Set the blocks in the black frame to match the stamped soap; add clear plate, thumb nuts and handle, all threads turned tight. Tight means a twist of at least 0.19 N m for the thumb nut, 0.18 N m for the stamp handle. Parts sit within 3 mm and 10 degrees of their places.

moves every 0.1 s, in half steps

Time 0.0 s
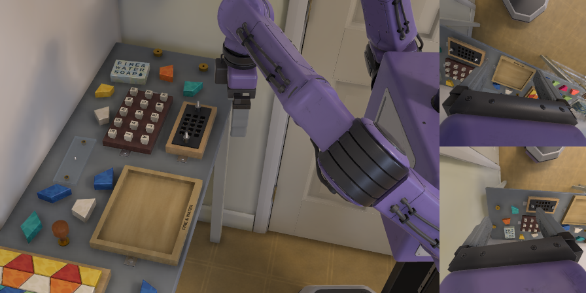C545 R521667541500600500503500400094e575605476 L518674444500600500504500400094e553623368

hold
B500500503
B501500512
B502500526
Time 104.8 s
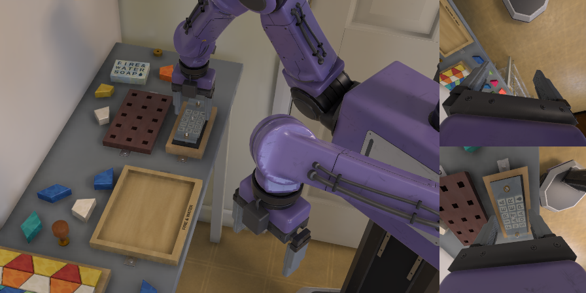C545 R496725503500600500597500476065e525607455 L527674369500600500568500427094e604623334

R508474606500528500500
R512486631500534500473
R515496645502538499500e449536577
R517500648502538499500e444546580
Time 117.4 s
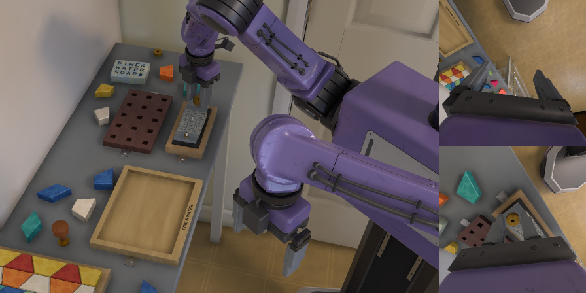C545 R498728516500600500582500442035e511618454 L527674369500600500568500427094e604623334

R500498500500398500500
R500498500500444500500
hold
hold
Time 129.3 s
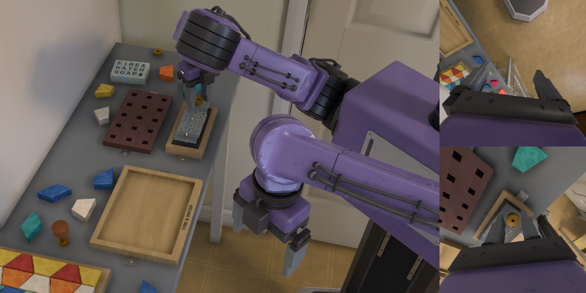C545 R498728516500600500581500558036e503631443 L527674369500600500568500427094e604623334

R502498499500416500500
R500500500500378500500e501500502
R500500500500364500500
R500500500500362500500e500498504
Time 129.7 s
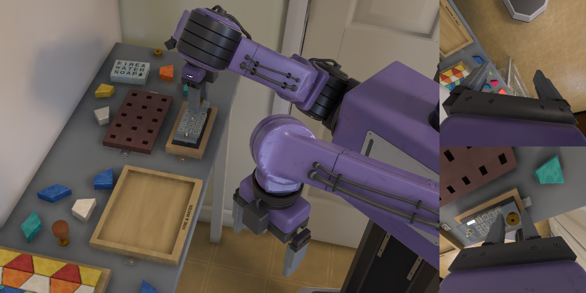C545 R499728515500600500534500594036e503630443 L527674369500600500568500427094e604623334

R500500500500360500500
R500500500500360500500e502496504
R500500500500360500500
R500500500500360500500e502498504
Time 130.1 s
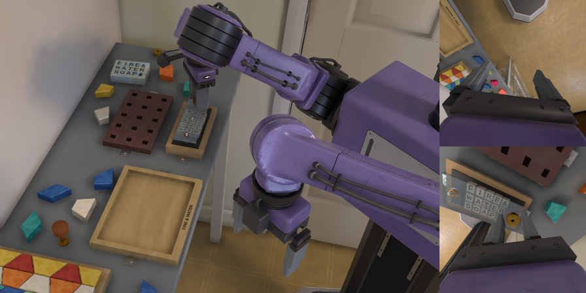C545 R498728516500600500452500588036e503629444 L527674369500600500568500427094e604623334

R500498500500360500500
R502500499500360500500e503494505
R502500499500360500500
R502500499500360500500e504494507
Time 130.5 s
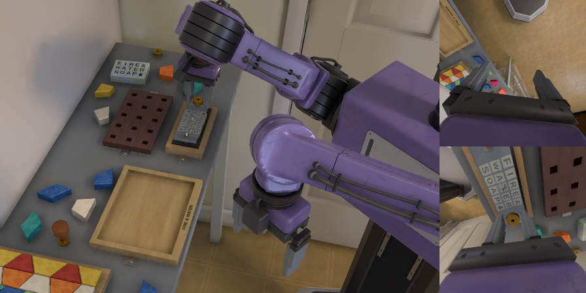C545 R498728515500600500402500522036e504628445 L527674369500600500568500427094e604623334

R500500500499360498500
R500500500500362500500e505492506
R500500500500362500500
R500498500500360500500e508488507
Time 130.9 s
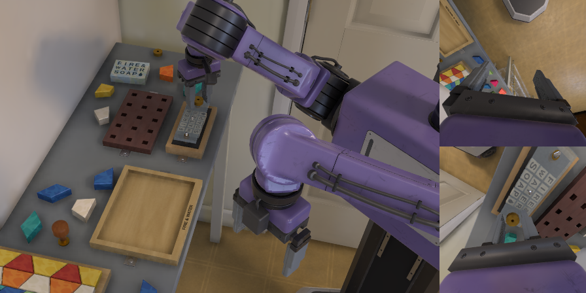C545 R498728515500600500418500442036e505626446 L527674369500600500568500427094e604623334

R500498500500360500500
R500500500500360500500e506488508
R500500500500360500500
R500500500500360500500e510486511
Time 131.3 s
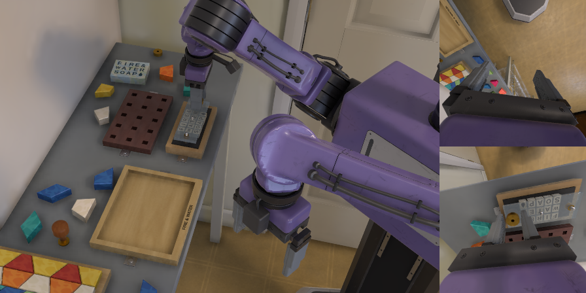C545 R499728516500600500490500401036e507624448 L527674369500600500568500427094e604623334

R500500500500360500500
R500500500500362500500e513484513
R500500500501360502500
R500498500501360502500e515480517
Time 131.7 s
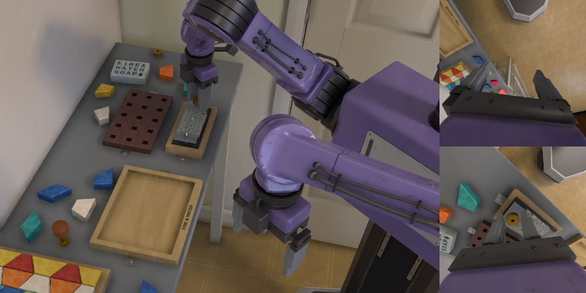C545 R498728515500600500567500426036e509620451 L527674369500600500568500427094e604623335

R502500499500364500500
R502500499502398499500
R500500500500444500500
hold
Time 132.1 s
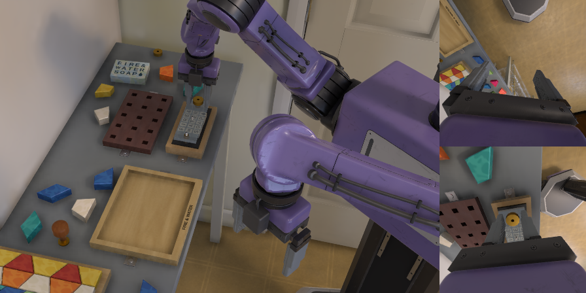C545 R498728515500600500598500483036e512617454 L527674369500600500568500427094e604623334

hold
hold
R500500500500502500485
hold
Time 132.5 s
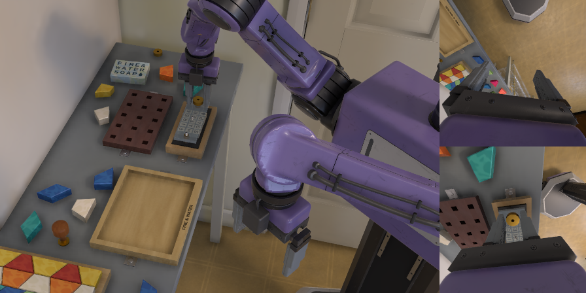C545 R498728515500600500599500484026e512617455 L527674369500600500568500427094e604623334

hold
hold
R500500500500516500500
R500500500500556500500e488514486
R500500500500596500500
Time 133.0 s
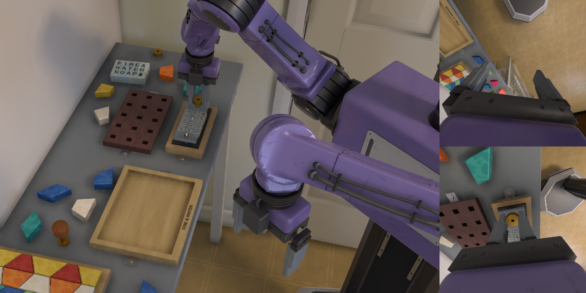C545 R498728515500600500596500473026e511618454 L527674369500600500568500427094e604623334

R500500500500620500500
R500500500502628499500e483522479
R502500499502630499500
R502500499500630500500e483522479
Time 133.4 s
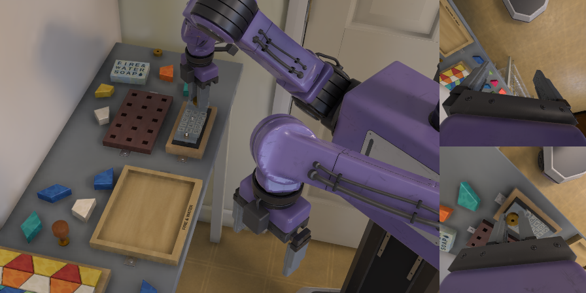C545 R498728515500600500552500415026e509621450 L527674369500600500568500427094e604623334

R500500500500630500500
R500500500500628500500e486520485
R500500500500630500500
R500500500500630500500e489516488
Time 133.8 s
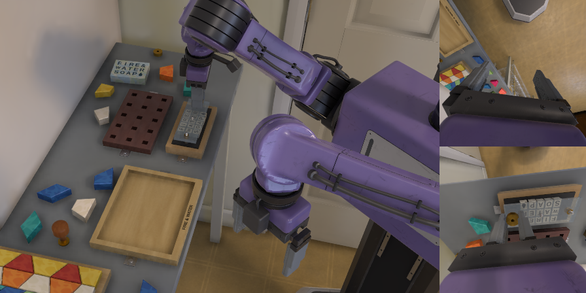C545 R498728515500600500477500403026e506624448 L527674369500600500568500427094e604623334

R500500500500630500500
R500500500500620500500e493514490
R500500500500496500500
hold
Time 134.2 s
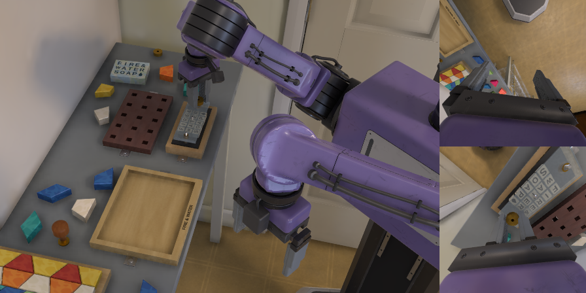C545 R498728516500600500426500432026e505626446 L527674369500600500568500427094e604623334

hold
hold
hold
R502500499500496500514
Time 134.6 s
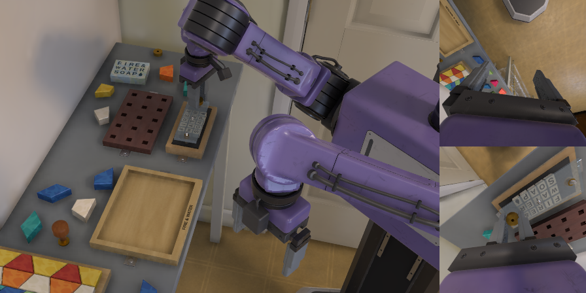C545 R498728516500600500442500418025e506625447 L527674369500600500568500427094e604623334

hold
hold
R500494500
R500488500
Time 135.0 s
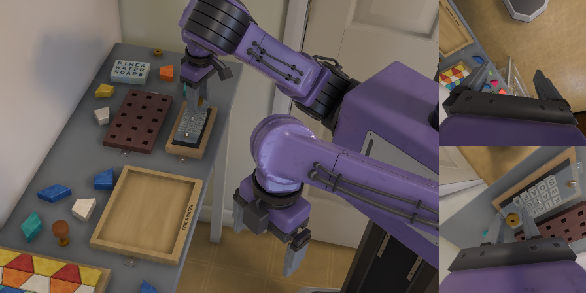C545 R498728516500600500444500417039e506625447 L527674369500600500568500427094e604623334

R499476503500498500500
R497466508500496500500e504496491
R486466534500488500500
R469474567500476500500
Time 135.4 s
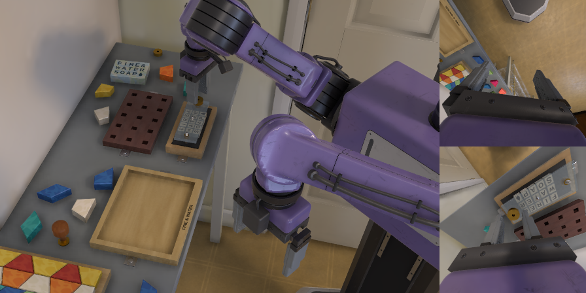C545 R498723517500600500446500416039e507624446 L527674369500600500568500427094e604623334

R451488603500466500500
R439496627500458500500e468530610
R433500639500452500500e469540621
R433500643500450500500e476550626
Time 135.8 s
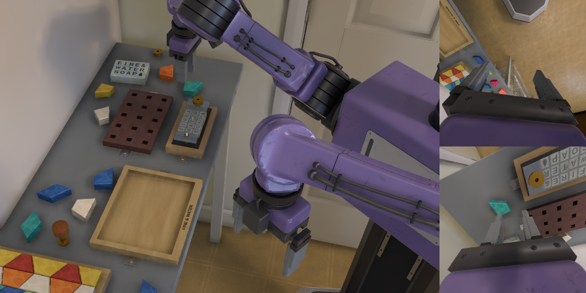C545 R488722537500600499467499406039e502628464 L527674369500600500568500427094e604623334

R433504643502450499500
R433510643503450501500
R434522641503452501500
R434536636501454502500
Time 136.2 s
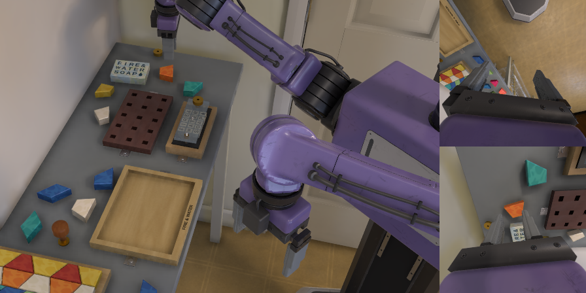C545 R476723562501600499496499400039e501639488 L527674369500600500568500427094e604623334

R442548621501458502500
R453556598501466502500
R468550565502476504500
R481538534
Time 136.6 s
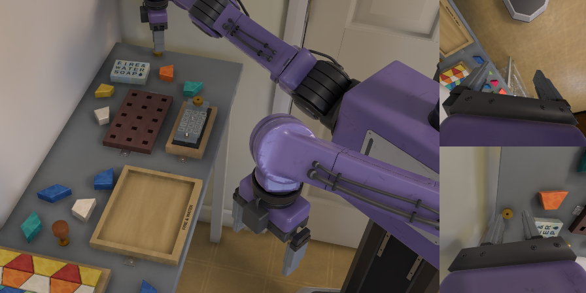C545 R468732580501600499518499402039e507658509 L527674370500600500568500427094e604623334

R492522511
R496510502
hold
hold
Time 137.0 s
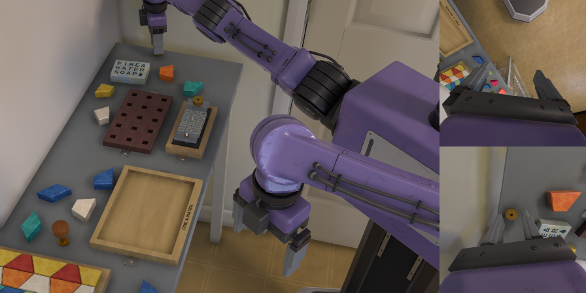C545 R467735581500600500520500402039e508662511 L527674369500600500568500427094e604623334

R500500500500500500500
hold
R503500501
R504504503
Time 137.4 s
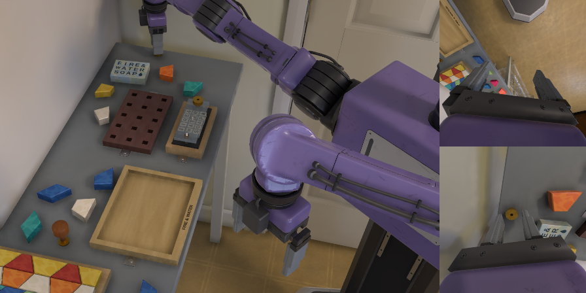C545 R466735582500600500520500402039e508662511 L527674369500600500568500427094e604623334

R504514504
R502522504
R501524502
R500520500
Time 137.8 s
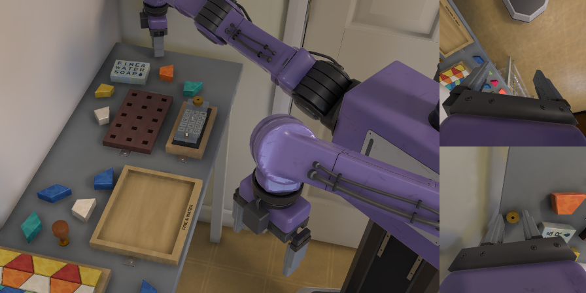C545 R467738582500600500520500402039e509664512 L527674369500600500568500427094e604623334

R502514499
R502506499502500499500
R500502500502500499461
hold
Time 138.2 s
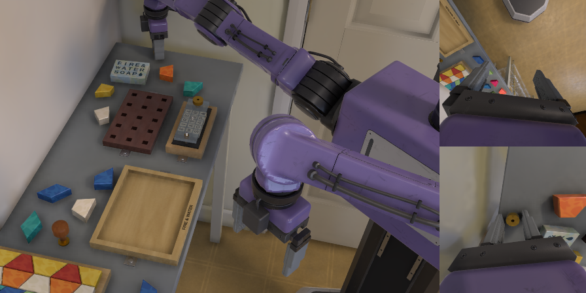C545 R467740582500600500520500402034e509665512 L527674369500600500568500427094e604623334

hold
hold
R502496499
R502490499
R500478500
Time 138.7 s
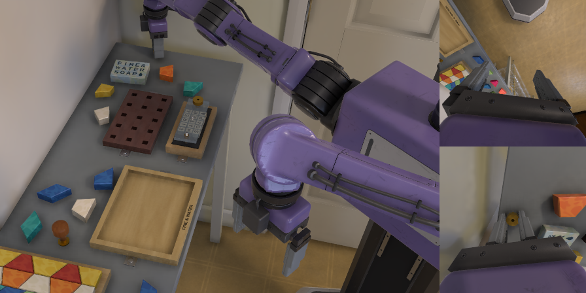C545 R467739582501600500520500402026e509664512 L527674369500600500568500427094e604623334

R501464497
R503448487500492500500
R510434466500478500500
R517426436500458500500e463398418
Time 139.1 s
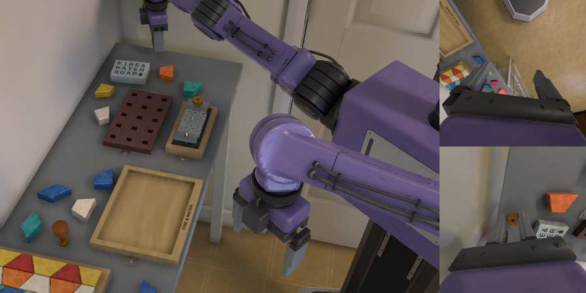C545 R467732581500600500525500403026e506657508 L527674370500600500568500427094e604623334

R527428397500438500500e461380387
R534440371499422498500e470384370
R538456358498414496500
R539474355496410497500
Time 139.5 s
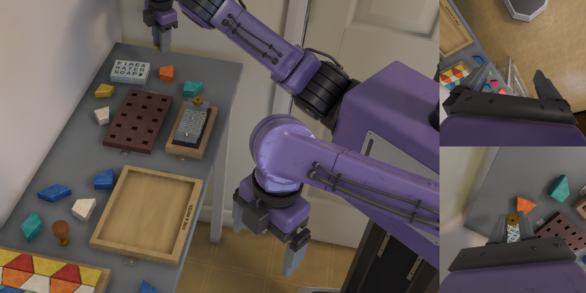C545 R472721561500600501562501421026e501637487 L527674369500600500568500427094e603623334

R539488355496410497500
R539496355497410499500e524430387
R539500355499408498500e532438390
R539500355499408498500e542444396
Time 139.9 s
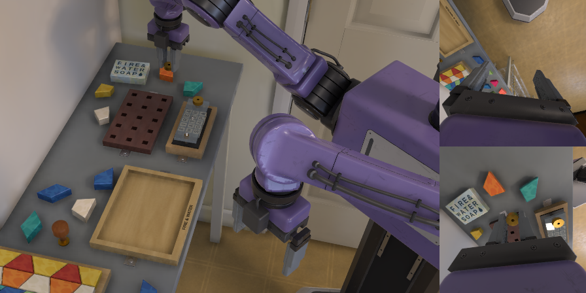C545 R479719536500600501593501465026e505624467 L527674369500600500568500427094e603622334

R539500355499408498500e554446403
R540500357497410499500e563450408
R540500357497410499500e570454411
R538500358497410499500
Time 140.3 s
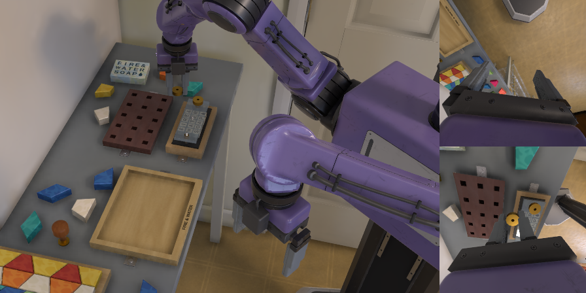C545 R486719511500600501598500518026e515615450 L527674369500600500568500427094e603623335

R536500363499412498500
R532502381499424498500
R524504410499444498500e563472479
R514506444497464499500e543476505
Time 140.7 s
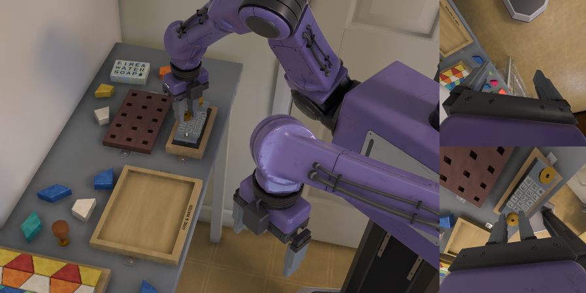C545 R492719490500600501580499560026e529609439 L527674369500600500568500427094e603623334

Re522484513
R501504493
hold
hold
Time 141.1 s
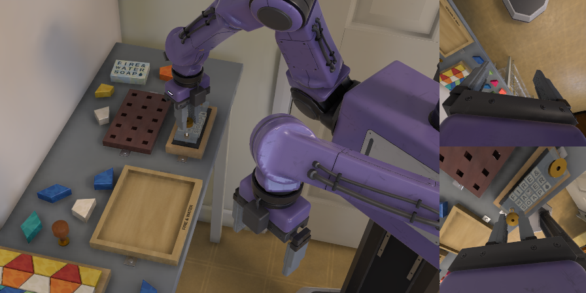C545 R493720487500600500575500566026e532607441 L527674370500600500568500427094e603623334

hold
hold
R500500500500522500500
R500502500500544500500
